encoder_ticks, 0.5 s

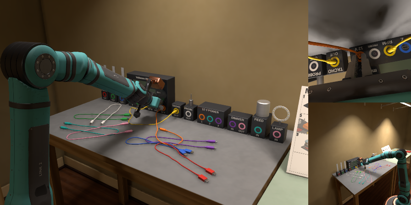R joints -28 6 113 -43 9 47, 769 345 47, 76 28 -58, -34 94 0, 11. Camera 23 -783 561, 50 80 -34, 84 -54 -3
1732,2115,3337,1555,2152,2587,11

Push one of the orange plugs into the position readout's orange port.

1732,2114,3339,1532,2150,2610,0
